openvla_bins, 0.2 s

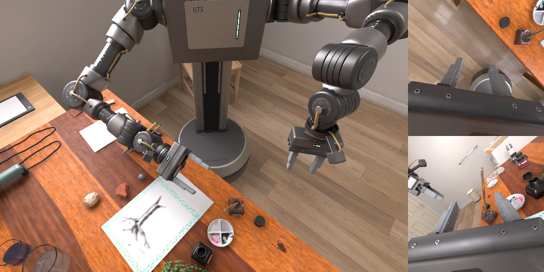R -15 123 609, 80 47 -39, -53 85 -7, 70. L 269 86 585, -1 74 67, -98 -15 15, 50. Camera 1444, -2 -61 -79

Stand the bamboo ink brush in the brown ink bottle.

done
